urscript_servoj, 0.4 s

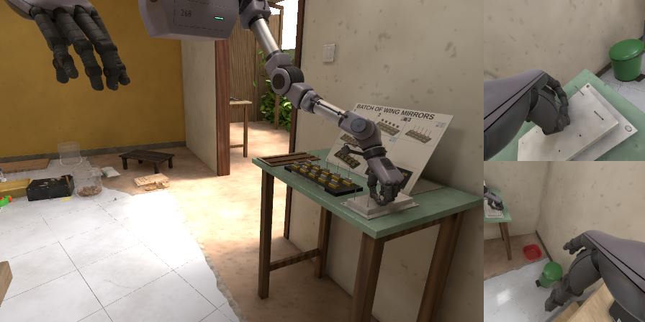R joints -24 96 92 -51 37 142, 455 -448 375, -8 16 -98, 93 37 -1, 96, tips 15 -12 123, 26 105 124, 5 106 125, -16 106 122, -40 102 103. L joints 29 3 43 25 -39 -37, 602 254 11, 1 0 -100, -93 36 -1, 0, tips 15 -41 108, 21 -52 110, 5 -44 67, -12 -41 59, -27 -38 54. Torso joints 630. Base. Camera 914 -556 384, -72 62 -30, 65 76 1
servoj([-0.4274, 1.6786, 1.6048, -0.8942, 0.6544, 2.4775]) # right
rq_move(0) # right
set_thumb([0.015, -0.012, 0.123]) # right
set_index([0.026, 0.105, 0.124]) # right
set_middle([0.005, 0.106, 0.125]) # right
set_ring([-0.016, 0.106, 0.122]) # right
set_little([-0.040, 0.102, 0.103]) # right
servoj([0.5099, 0.0452, 0.7438, 0.4358, -0.6817, -0.6420]) # left
rq_move(255) # left
set_thumb([0.015, -0.041, 0.108]) # left
set_index([0.021, -0.052, 0.110]) # left
set_middle([0.005, -0.044, 0.067]) # left
set_ring([-0.012, -0.041, 0.059]) # left
set_little([-0.027, -0.038, 0.054]) # left
set_torso([0.630])
set_base([0.000, 0.000, 0.0000])

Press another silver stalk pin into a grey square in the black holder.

servoj([-0.4272, 1.6777, 1.6056, -0.8956, 0.6542, 2.4785]) # right
servoj([0.4683, 0.0472, 0.8696, 0.3979, -0.7599, -0.5894]) # left
set_thumb([0.019, -0.057, 0.097]) # left
set_index([0.020, -0.034, 0.096]) # left
set_middle([0.005, -0.044, 0.064]) # left
set_ring([-0.011, -0.041, 0.057]) # left
set_little([-0.027, -0.039, 0.052]) # left
